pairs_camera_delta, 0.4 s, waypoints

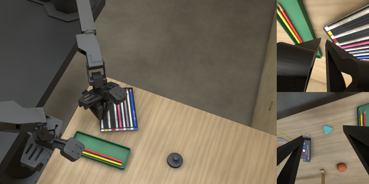R -263 183 1092, -14 59 80, 35 -72 59, 66. L -124 87 1333, 5 86 51, 66 -41 63, 9. Camera 1212, 11 -57 -81

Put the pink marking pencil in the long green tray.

R: position x=+0 y=+0 z=+0 rotation rx=-0.1 ry=-0.1 rz=+0.0 | L: position x=+38 y=-61 z=+50 rotation rx=+2.0 ry=+18.4 rz=+15.8
